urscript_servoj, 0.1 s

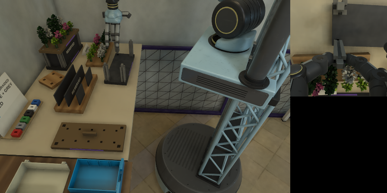R joints 25 45 21 103 -21 37 -105, 713 -102 945, -1 3 -100, -38 92 3, 17, tips 0 -20 175, 30 95 177, 0 20 177, -30 95 176. Torso joints 602. Base. Camera 10 777 1521, 35 -62 -70, -87 -49 0
servoj([0.4357, 0.7808, 0.3583, 1.7988, -0.3727, 0.6436, -1.8318])
rq_move(227)
set_thumb([0.000, -0.020, 0.175])
set_index([0.030, 0.095, 0.177])
set_middle([0.000, 0.020, 0.177])
set_ring([-0.030, 0.095, 0.176])
set_torso([0.602])
set_base([0.000, 0.000, 0.0000])

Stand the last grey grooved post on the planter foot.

servoj([0.4360, 0.7823, 0.3587, 1.7975, -0.3746, 0.6431, -1.8347])
rq_move(251)
set_thumb([0.000, -0.001, 0.167])
set_middle([0.000, -0.009, 0.164])
